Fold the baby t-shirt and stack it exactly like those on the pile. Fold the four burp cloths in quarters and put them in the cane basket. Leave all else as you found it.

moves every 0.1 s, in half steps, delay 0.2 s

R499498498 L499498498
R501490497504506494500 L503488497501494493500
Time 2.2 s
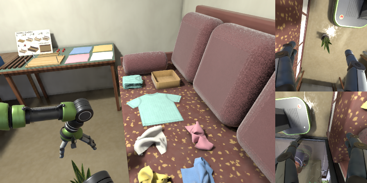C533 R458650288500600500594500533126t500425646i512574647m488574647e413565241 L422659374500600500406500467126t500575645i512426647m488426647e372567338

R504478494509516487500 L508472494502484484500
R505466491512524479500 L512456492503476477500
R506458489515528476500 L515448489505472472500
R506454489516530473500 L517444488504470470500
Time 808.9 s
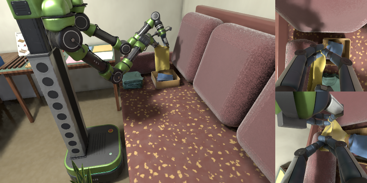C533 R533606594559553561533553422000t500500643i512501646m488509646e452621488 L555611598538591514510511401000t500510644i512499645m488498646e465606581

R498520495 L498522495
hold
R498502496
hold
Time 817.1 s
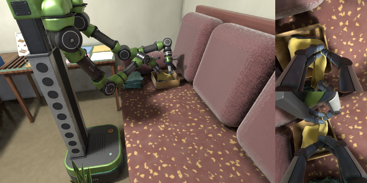C533 R537651557562577514495521402000t500500643i512501646m488509646e441632474 L560656554520598498482502402000t500510644i512499645m488498646e466610563

R501522537497502499500 L501518532504500500500
R502518539496502500500 L500516535
R503516540 L501514537
R503516540496500502500 L503514536502500499500
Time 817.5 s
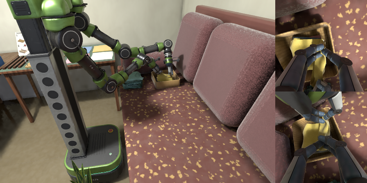C533 R538656563562578512494520402000t500500643i512501646m488509646e443630479 L560661560519598500482503402000t500510644i512499645m488498646e467608565

R503516540496500502500 L503514536
R502516543 L502512539504498498500
R503514545497500499500 L501512541
R504512547497502499500 L503510540504500500500
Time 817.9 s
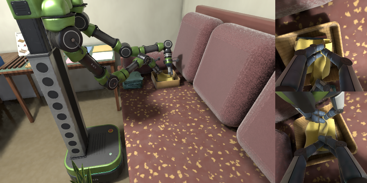C533 R539659569561578510493518402000t500500643i512501646m488509646e445627483 L561663565519598500482504402000t500510644i512499645m488498646e468607567

R504510547 L503510540
R502506534 L502504528
L500502515502500499500
hold
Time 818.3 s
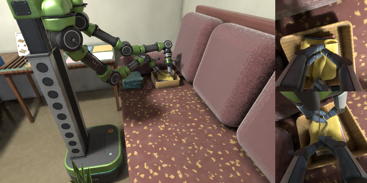C533 R540662578562578508493516402000t500500643i512501646m488509646e449622490 L562665573519598502482506402000t500510644i512499645m488498646e470604571

hold
hold
R497498499 L497498497
hold
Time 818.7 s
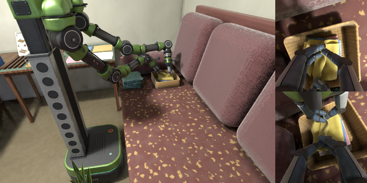C533 R540662579562578508493516402000t500500643i512501646m488509646e449621491 L562666574519598503482506402000t500510644i512499645m488498646e470604571

hold
hold
hold
R499496503 L500492504
R500494509499500503500 L500488511501500502500
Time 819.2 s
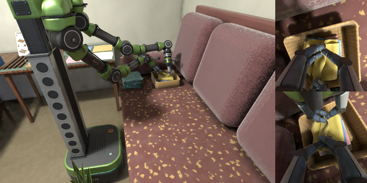C533 R540662579562578508493516402000t500500643i512501646m488509646e449621491 L562666574519598503482506402000t500510644i512499645m488498646e470604571

R499490513 L501484517
R500490515500498504500 L502486519
R499494518 L502490523500498504500
R500500520502498504500 L503496525
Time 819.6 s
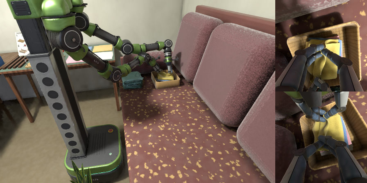C533 R540661581561579508492515401000t500500643i512501646m488509646e450620492 L562664576518598503482506402000t500510644i512499645m488498646e471603572

R503502521502498504500 L503500525500496504500
R502504519 L502504523
R501510513501498502500 L502512514
R500516504 L500520504
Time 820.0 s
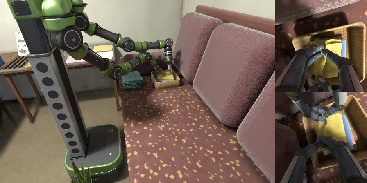C533 R541662585559580509493516401000t500500643i512501646m488509646e452617495 L563664581516599503484506401000t500510644i512499645m488498646e474597575

R498524495500498500500 L498524495
R498524490 L496526491
hold
R498508495 L496508495
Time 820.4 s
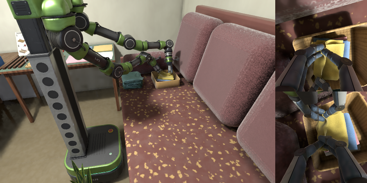C533 R541664585559581509494516401000t500500643i512501646m488509646e452616496 L564668582516599503484506401000t500510644i512499645m488498646e475594576

hold
hold
hold
hold
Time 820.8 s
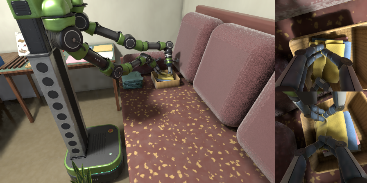C533 R541666585559580509494516401000t500500643i512501646m488509646e452616495 L564670581516599503484506401000t500510644i512499645m488498646e476593575

hold
L494496496
hold
hold
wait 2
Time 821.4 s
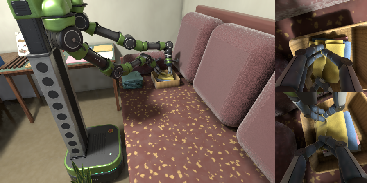C533 R541666585559580509494516401000t500500643i512501646m488509646e452616495 L563670581516599503484506401000t500510644i512499645m488498646e475594575

R497486488 L495486489
R496474477502500499500 L494476481
R495466469 L492468473499500498500
R494464468501500497500 L493464470
R493464466501500497500 L492464468498500496500
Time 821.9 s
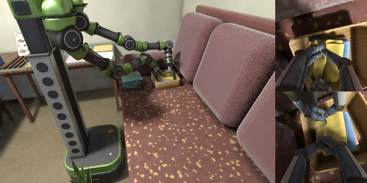C533 R541664583559580510494516401000t500500643i512501646m488509646e451619493 L563668580516599503484506401000t500510644i512499645m488498646e474597574

R495462465 L495464469
R495464460503500497500 L492468464497500497500
R494466457 L492470458497502497500
R491470451504500498500 L489474452
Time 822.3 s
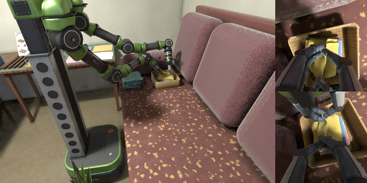C533 R540659578560580510495517402000t500500643i512501646m488509646e449623489 L563662575517598502484505401000t500510644i512499645m488498646e471602571

R490470450504500498500 L490474450498502496500
R492470449504502498500 L490474450498502496500
R492472449503502497500 L489476448498502496500
R490482445 L488486444497502497500
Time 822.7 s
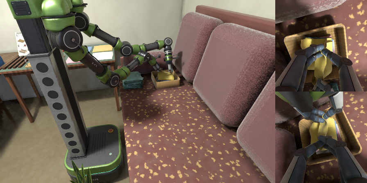C533 R539654571561579512495519402000t500500643i512501646m488509646e446627483 L561658568519598501483504401000t500510644i512499645m488498646e468607568

R491494441 L488498440
R491504436 L489504437
R491508436 L488512435496502500500
R492518449 L491522447494502501500
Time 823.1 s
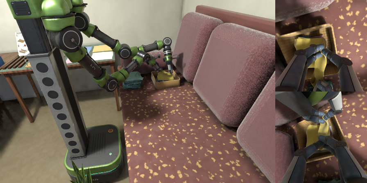C533 R538651562562578512495520402000t500500643i512501646m488509646e442631476 L560656559520598499483503402000t500510644i512499645m488498646e466610564

R492528464498502501500 L492530462491500500500
R495524480 L495528480492500501500
R496514491 L496516491496500500500
hold
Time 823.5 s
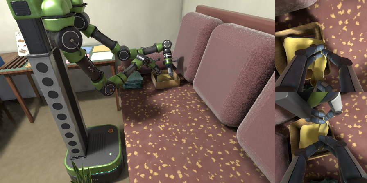C533 R537655554562578512494520402000t500500643i512501646m488509646e440633472 L559660551520598496482499402000t500510644i512499645m488498646e464612562

hold
hold
hold
hold
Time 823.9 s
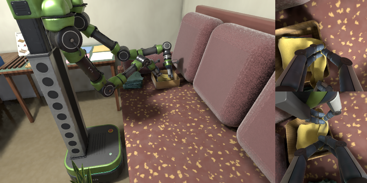C533 R537656553562578511494519402000t500500643i512501646m488509646e439634472 L558662550520598494482498402000t500510644i512499645m488498646e464612562

L500498500
L501500502
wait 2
L499498498
hold
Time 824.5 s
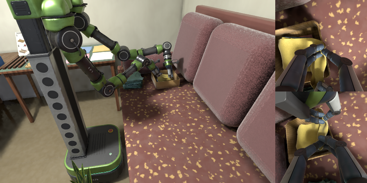C533 R537656553562578511494519402000t500500643i512501646m488509646e439634472 L559662551520598494482498402000t500510644i512499645m488498646e465612562

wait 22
R499504512 L499502512502500499500
R498508525 L498506525504500498500
R500508535497500499500 L500506533504500500500
R500504539 L500504535506500499500
R503502540 L502502534506500499500
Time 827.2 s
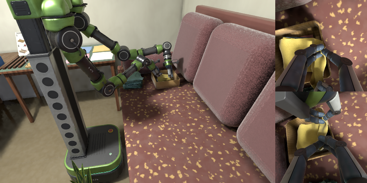C533 R537657556562578511494519402000t500500643i512501646m488509646e440633474 L559662553520598495482499402000t500510644i512499645m488498646e465612563

R503502540498500501500 L502502534506498499500
R504502538 L504504533
R502506534 L503506531505498502500
R504508533 L502508530505500502500
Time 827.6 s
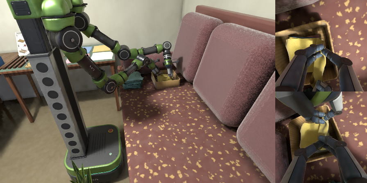C533 R537658562562578510494518402000t500500643i512501646m488509646e443630478 L559663559520598499482502402000t500510644i512499645m488498646e465610565

R503510531 L503510527
R503512531498500501500 L503514525503500501500
R502516528496502500500 L502518523
R500512520
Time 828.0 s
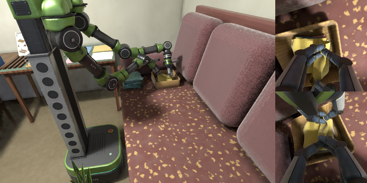C533 R538660568561578510493517402000t500500643i512501646m488509646e445628482 L560665564519598501482504402000t500510644i512499645m488498646e467608567

L499506507
R498502501500500500500
hold
hold
